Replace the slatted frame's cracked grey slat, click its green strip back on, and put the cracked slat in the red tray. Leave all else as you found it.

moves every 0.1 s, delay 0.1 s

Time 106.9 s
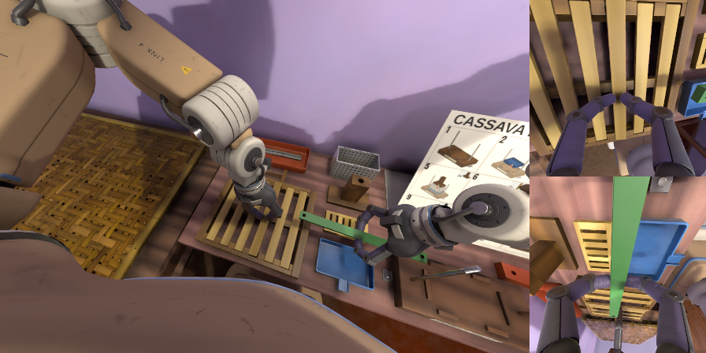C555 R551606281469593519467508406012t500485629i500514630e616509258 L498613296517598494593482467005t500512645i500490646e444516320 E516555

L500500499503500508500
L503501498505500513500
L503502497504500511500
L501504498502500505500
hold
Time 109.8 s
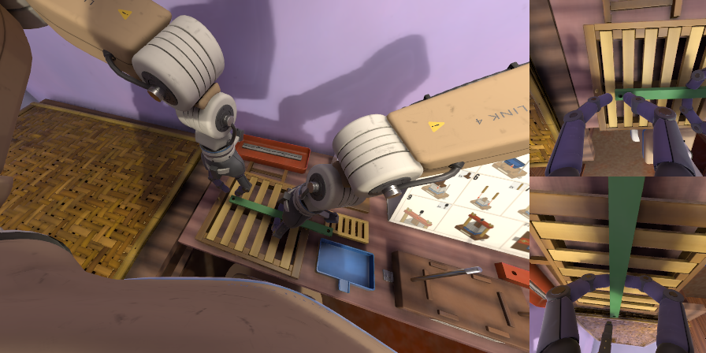C555 R503613298470593519467508406012t500484629i500513630e567515282 L478601309500600500594500466015t500516646i500485647e431504317 E516555

R480503506
R489501503
R496500501
hold
hold
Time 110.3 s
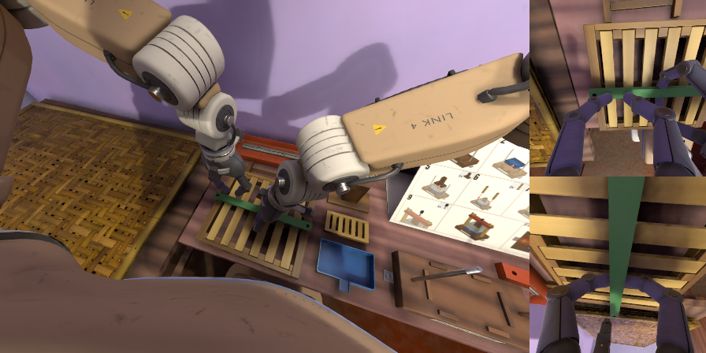C555 R496615301469593519467508406012t500484629i500513630e562517283 L478601309500600500594500466015t500516646i500485647e431504317 E516555

hold
hold
Rt500518489i500472479
R502498499 L501499498
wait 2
R501499498 L501498499
hold
L501499498t500495500i500506500
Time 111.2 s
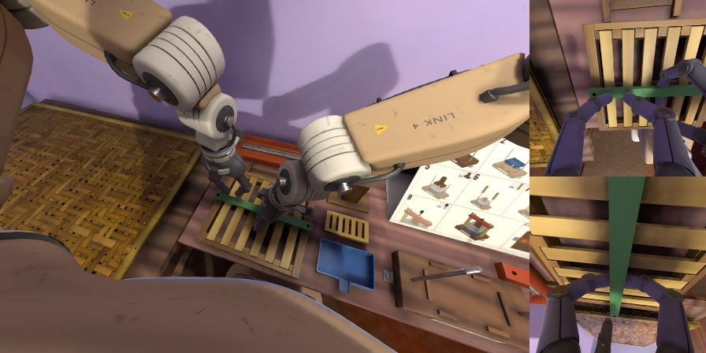C555 R496615300469593519467509406012t500485629i500513630e562517283 L478601309501600500594500466015t500516646i500485647e432504317 E516555

R500501499 L502502497
R500503499500499499500 L504505495t500495500i500506500
R500503499 L505508494t500495500i500506499
R500503499500500500500 L506510494t500495500i500506500
R500503499 L506510494t500495500
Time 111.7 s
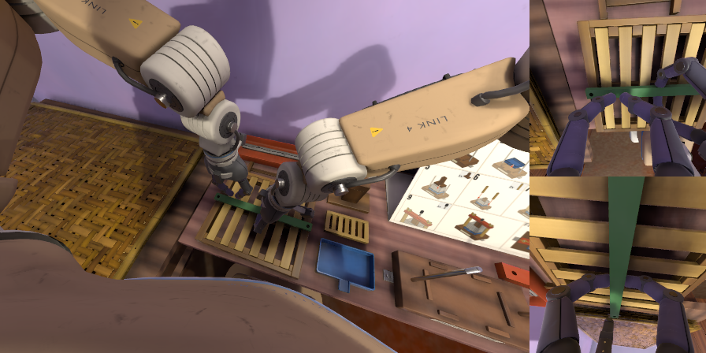C555 R496616301470593519468509406012t500485629i500514630e561519283 L480604307500600500594500466001t500509646i500492647e435507318 E516555

R500503499 L506510493t500497499i500505498
R501502499 L505508494500500501500t500486493i500521489
R501502499e504508502 L504505496t500491496i500514493
Rt500519487i500473481 L503502497500500500500t500496499i500506498
L501500498t500497499i500504498
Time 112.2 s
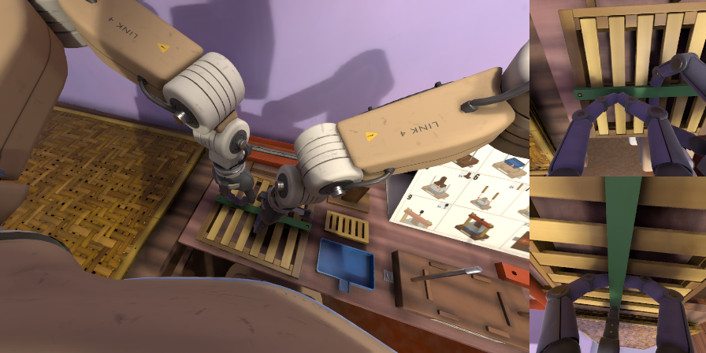C555 R496618301470593519467508406012t500484630i500513629e562521284 L482609305500600500594500466000t500507646i500495646e440510319 E516555

Lt500497498
Lt500497498
hold
L501502499
R501500499 L501505499t500497499
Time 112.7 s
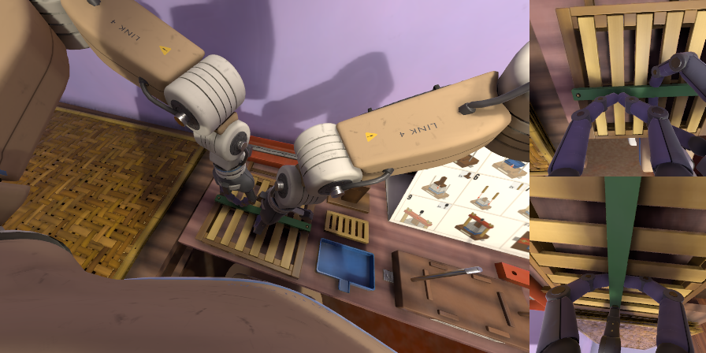C555 R496618301470593519467508406012t500484630i500513629e562521284 L482610305500600500594500466000t500507646i500494647e440510319 E516555

L500506499i500504498
Ri500474482 L500506499t500498499
R500500499 L500508499t500486493i500521489
L500510500t500476485i500536475
Lt500470480i500543466
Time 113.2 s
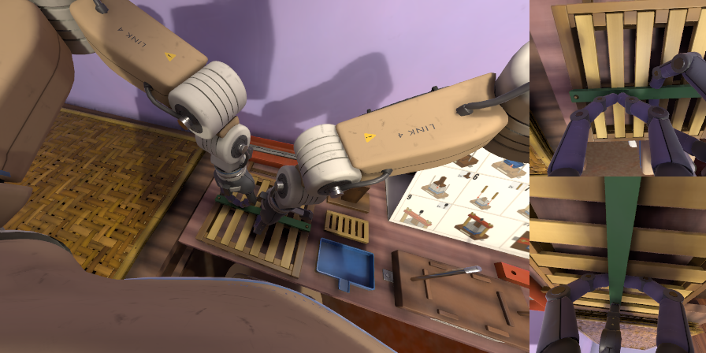C555 R496619301470593519467509406012t500484630i500513629e562522284 L482612305500600500594500466000t500506644i500495645e440512320 E516555

hold
L498509500
Lt500471481
Rt500519486i500474484 L498508500t500471482i500542468
R501499499 L498502500t500480488i500532479
L498495500t500497498i500509495
L498490500t500509502i500491502
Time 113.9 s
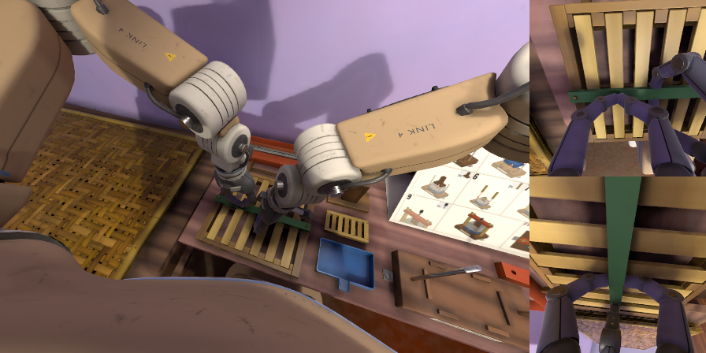C555 R496619301470593519467508406012t500484630i500513629e562521284 L482611305500600500594500466000t500506644i500495645e439511320 E516555

R500498498 L498485499500500500500t500510502i500489502
R500497498 L497487499
L496490500i500494501
R500497499 L497494500t500502500
hold
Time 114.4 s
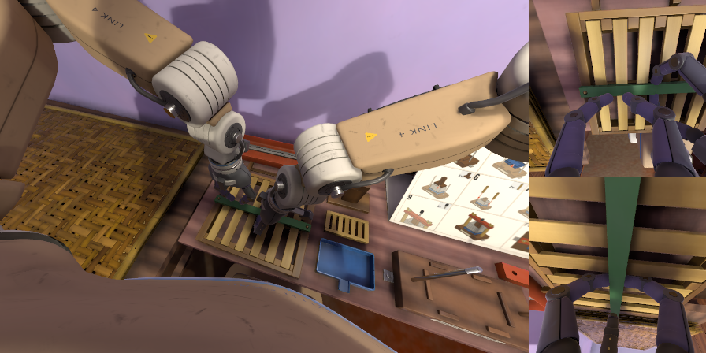C555 R496618300470593519467508406012t500484630i500513629e562521284 L480606306500600500594500466014t500516646i500485647e436508318 E516555

hold
R501498499
Rt500515489i500479488 Lt500506500i500494500
R501499499t500505497i500492497 L499496499t500515500i500485500
R501500499t500499500i500500501 L497493499
Rt500497500i500502500 L494490499
Rt500496500i500504500 L492487499
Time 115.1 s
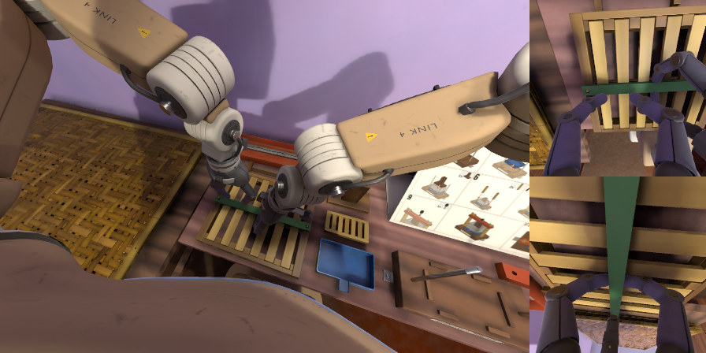C555 R496618300470593519467508406016t500482631i500514630e562521284 L479604306500600500594500466040t500530646i500472647e434506318 E516555

R500500499t500485499i500517500 L490484500
R501499499t500485499i500520500 L488481500e483486493
R502493497t500491499i500514500 L487480499
R505485496i500505500 L487480499
R509476494t500502500i500499500 L488481500
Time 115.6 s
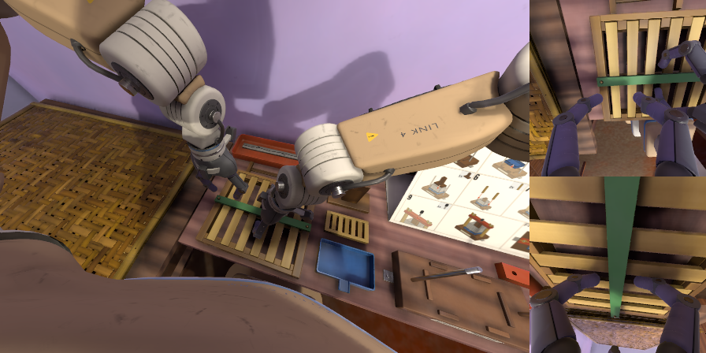C555 R496617300470593519468509406048t500467630i500532630e563519283 L473595306500600500594500466045t500531646i500470647e424499314 E516555

R514469491 L488481500
R519466487 L490483499
R522466486e523471488 L492487499
R523468486 L494490499
R520471486 L496493499
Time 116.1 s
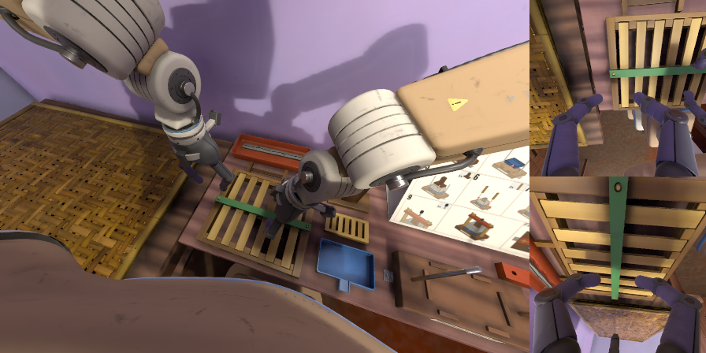C555 R505600295470593520467509406045t500469630i500531630e574505278 L467587307500600500594500466045t500531646i500470647e416496310 E516555

R515479489 L499496499
R510486493
hold
hold
R500499499
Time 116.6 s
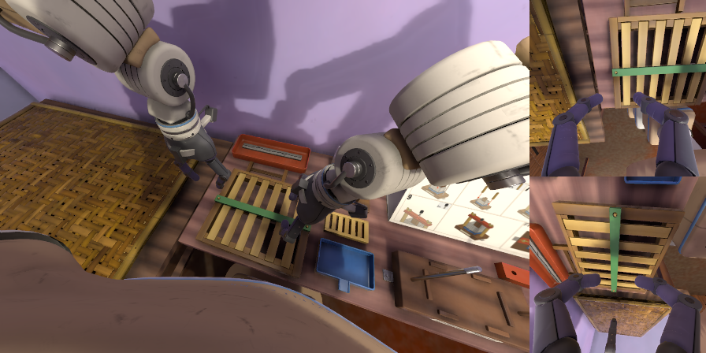C555 R511592291470593519467509406045t500469630i500531630e580500275 L466586307500600500594500466045t500531646i500470647e416495310 E516555

hold
hold
R501499499
hold
hold
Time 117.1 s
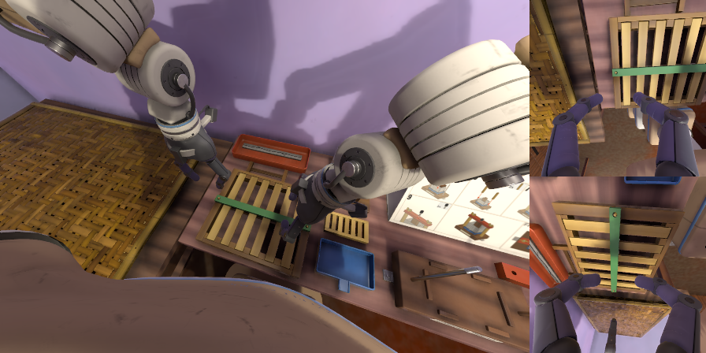C555 R511592291470593519467509406045t500469630i500531630e580500275 L466586307500600500594500466045t500531646i500470647e416495310 E516555

hold
hold
hold
hold
hold
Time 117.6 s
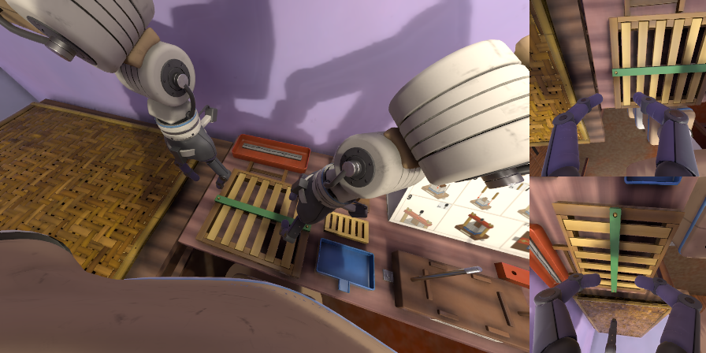C555 R511592291470593519467509406045t500469630i500531630e580500275 L466586307500600500594500466045t500531646i500470647e416495310 E516555

done
